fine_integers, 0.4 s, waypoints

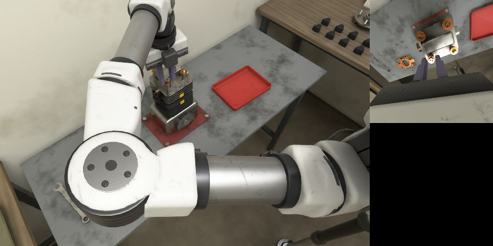R 706 46 977, 1 0 -100, -17 -99 0, 21. Base. Camera 305 287 1458, 45 -32 -84, -63 -77 -4
70601,4618,97710,31272,-2612,198,2105,0,0,0

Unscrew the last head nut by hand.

70613,4662,97648,26973,-16150,129,2051,-6,22,1
